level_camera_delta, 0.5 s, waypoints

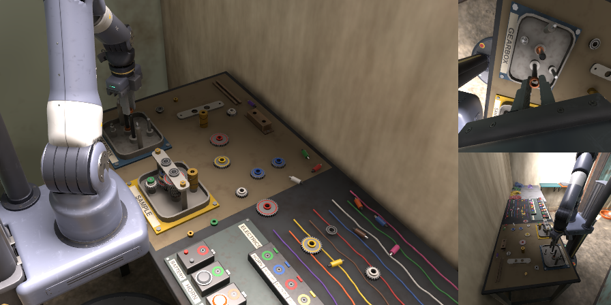R -281 803 1093, 0 100 0, 39 0 92, 19. Base. Camera 939, 1 67 75, 100 -1 0

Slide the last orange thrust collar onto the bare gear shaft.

R501545499500500500481 B500500500
